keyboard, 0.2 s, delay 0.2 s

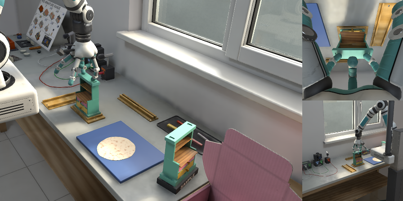R -239 506 1131, 1 100 1, 25 -1 97, 107, tips 0 -122 125, 110 -35 131, 24 32 147, 13 -17 94, -39 -13 147. Base. Camera 1461, 3 47 88, 100 -7 0

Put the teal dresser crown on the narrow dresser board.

> a4 r11 s2 x1
